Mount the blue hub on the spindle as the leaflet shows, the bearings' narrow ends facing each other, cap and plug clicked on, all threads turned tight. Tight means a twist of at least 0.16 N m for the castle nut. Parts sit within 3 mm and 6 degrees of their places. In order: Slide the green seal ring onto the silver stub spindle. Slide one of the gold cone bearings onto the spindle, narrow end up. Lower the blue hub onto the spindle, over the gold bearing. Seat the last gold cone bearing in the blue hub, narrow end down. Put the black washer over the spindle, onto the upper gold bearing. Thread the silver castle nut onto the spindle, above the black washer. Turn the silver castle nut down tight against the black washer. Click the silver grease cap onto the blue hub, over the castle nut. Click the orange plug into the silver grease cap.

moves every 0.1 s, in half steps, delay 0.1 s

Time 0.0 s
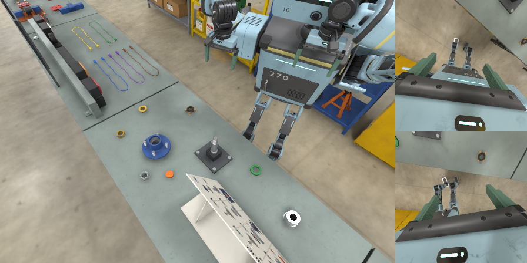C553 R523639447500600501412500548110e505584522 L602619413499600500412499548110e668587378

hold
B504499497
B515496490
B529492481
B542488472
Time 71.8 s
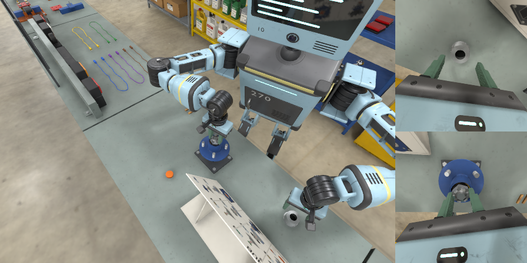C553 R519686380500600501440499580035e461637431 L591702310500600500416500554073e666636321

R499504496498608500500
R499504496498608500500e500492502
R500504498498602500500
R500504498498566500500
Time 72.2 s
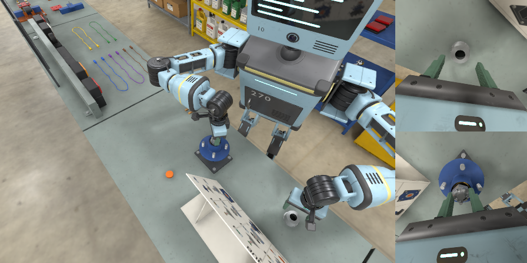C553 R519686380500600501509499600035e461635431 L591702310500600500416500554073e666636322

hold
hold
hold
R500504498498500500517
hold
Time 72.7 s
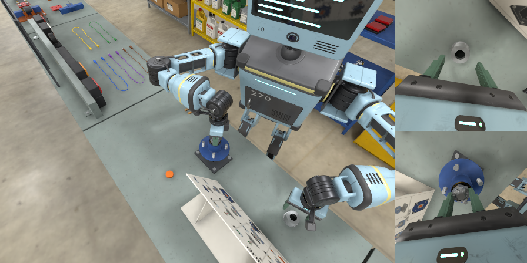C553 R519686380500600501514499599036e461635431 L591702310500600500416500554073e666636321

hold
hold
R500500500500476500500
R500500500500434500500
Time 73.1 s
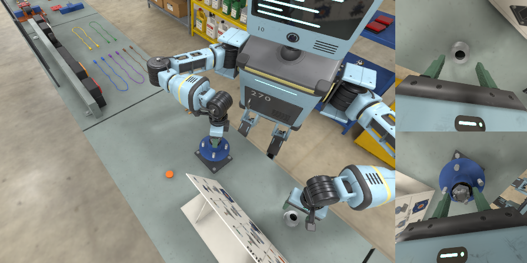C553 R519686380500600500512500599052e461636431 L591702310500600500416500554073e666636321

R500500500500404500500e500502500
R500500500498394500500
R500500500498392500500
R500500500500392502500
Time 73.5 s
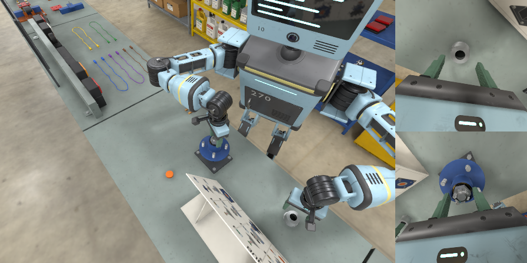C553 R519686380501600500437501577052e461637432 L591702310500600500416500554073e666636322

R500500500500392502500e500502498
R500500500500390502500
R500500500500392500500
R500500500500392500500e500502500
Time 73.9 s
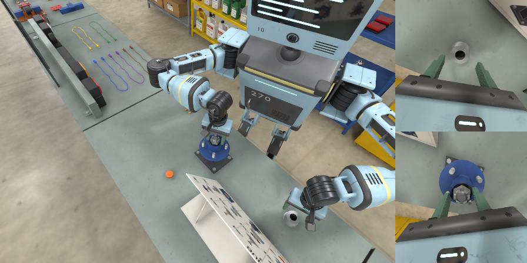C553 R519686380500600500402500518052e461638431 L591702310500600500416500554073e666636321

R498502500500392502500
R500500500498392502500
R502500500500392500500
R500500500500392500500e502500500
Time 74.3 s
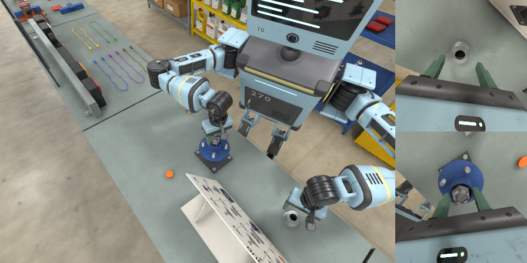C553 R519686380500600500419500442052e461639431 L591702310500600500416500554073e666636321

R500500500500392500500
R500500500500392502500
R500502500500392502500
R500500500498392500500e498500502
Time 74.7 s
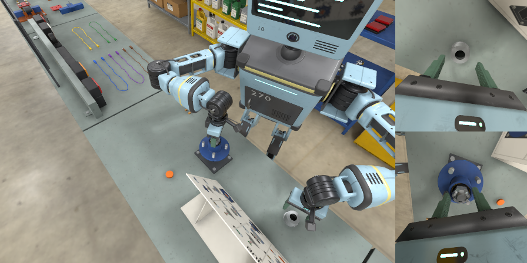C553 R519686380500600500496500400052e461640431 L591702310500600500416500554073e666636322

R500500500500392500500
R498500500500392502500
R500500500500390500500
R500500500500392500500e498502502
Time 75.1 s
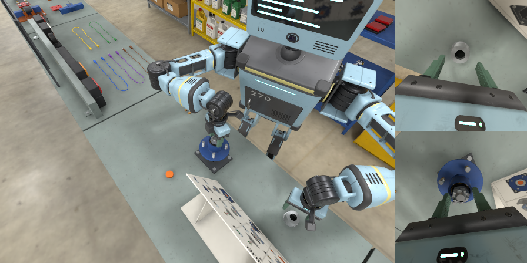C553 R519686380500600500570500428052e461641431 L591702310500600500416500554073e666636321

R500500500500394500500
R500500500498392500500
R500502500498390500500
R500500500500392502500e498498500
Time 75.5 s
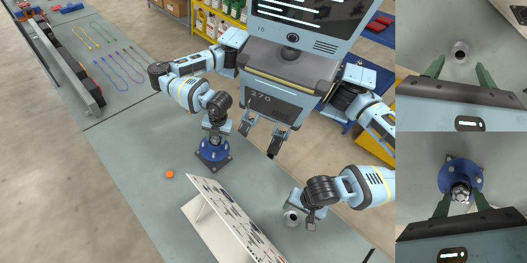C553 R519686380501600500600499490052e461642431 L591702310500600500416500554073e666636321

R500500500500416502500
R500500500500458500500
R500500500
L500500500
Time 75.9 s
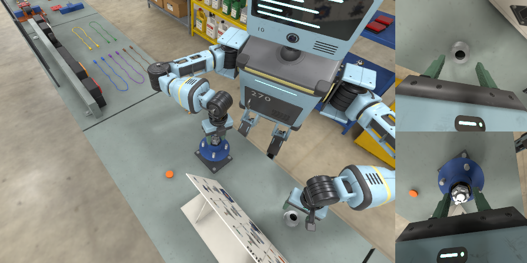C553 R519686380500600500593500538052e461642431 L591702310500600500416500554073e666636321

R500500500500502500460
R500500500500500500460
R500500500500500500460
R500500500500500500464
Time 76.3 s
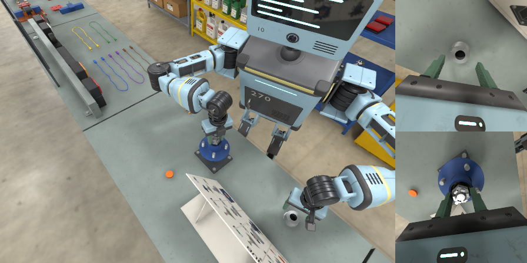C553 R519686380500600500593500538036e461642431 L591702310500600500416500554073e666636321

R500500500500508500500
R500500500500546500500
R500500500500586500500
R500500500500604500500
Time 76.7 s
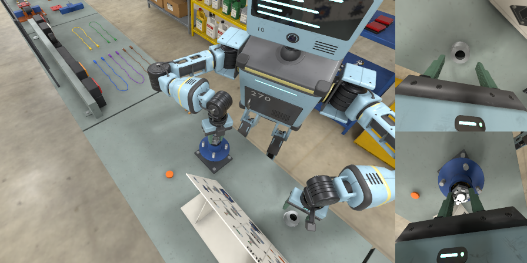C553 R519686380500600500600500506035e461642431 L591702310500600500416500554073e666636321

R502500500500608498500e500492502
R502500500500608498500
R502500500500608498500
R502500500500608498500
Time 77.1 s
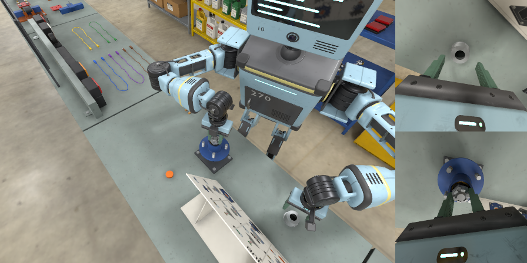C553 R518686380500600500574500432035e461641431 L591702310500600500416500554073e666636322

R502500500500608498500e500494500
R504498499500608498500
R504498499500608498500
R504498499500610498500
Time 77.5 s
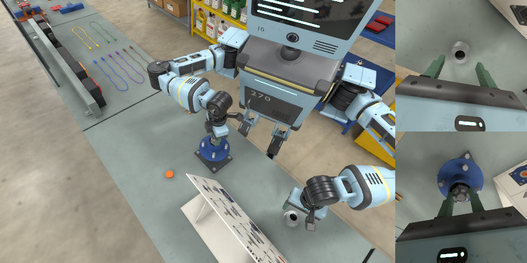C553 R518686380499600501512501401035e461640431 L591702310500600500416500554073e666636321

R504498497498608498500e498492502
R504498497498608498500
R504498497498608498500
R504498497498608498500
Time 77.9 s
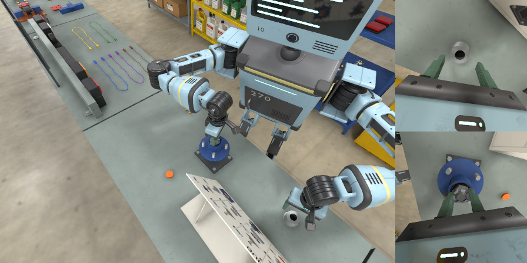C553 R518686380499600501437500423035e461639431 L591702310500600500416500554073e666636321

R504498497498608498500e497494505
R503498495498608498500
R503498495498608498500
R501498496498610498500e499492504
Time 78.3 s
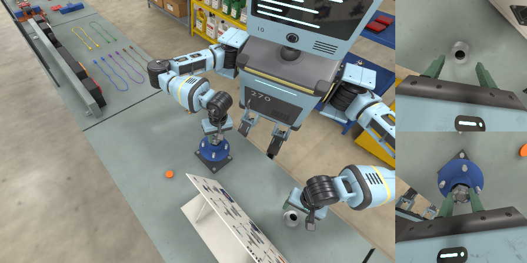C553 R518686380500600501400500492035e461639431 L591702310500600500416500554073e666636321

R501498496498608498500
R501498496498610500500
R501498496498608500500
R501498496498608500500e498490502
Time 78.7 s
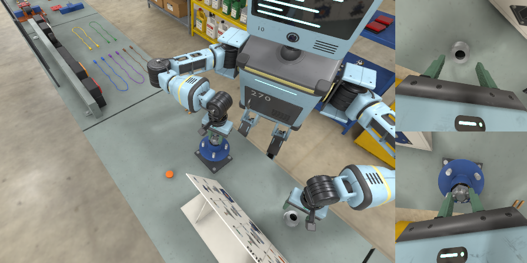C553 R519686380500600501425499567035e461638431 L591702310500600500416500554073e666636322

R499498496498608500500
R499498496498610500500
R500496498498602500500
R500496498498564500500
